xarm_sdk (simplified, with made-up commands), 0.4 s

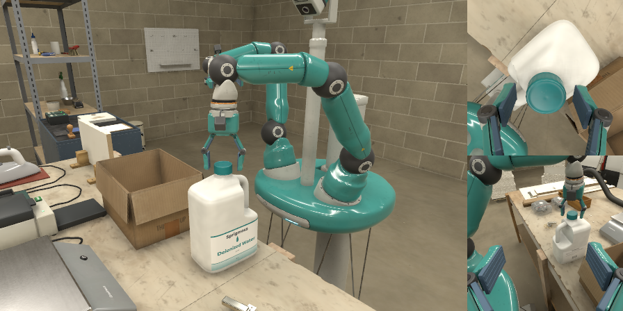R 328 -162 424, 33 92 -20, 94 -34 -3, 96. L 553 131 266, 8 8 -99, 74 -68 1, 70. Camera 986 749 559, -57 -75 -33, -80 60 0
right.set_servo_cartesian([327.7, -161.8, 424.3, -172.8, -78.1, 62.9])
right.set_gripper_position(850)
left.set_servo_cartesian([552.7, 130.6, 266.0, 179.7, -6.1, 47.5])
left.set_gripper_position(623)

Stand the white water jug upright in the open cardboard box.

right.set_servo_cartesian([327.1, -162.1, 424.1, -173.0, -78.2, 63.1])
left.set_servo_cartesian([552.1, 130.3, 264.7, 180.8, -29.5, 48.9])
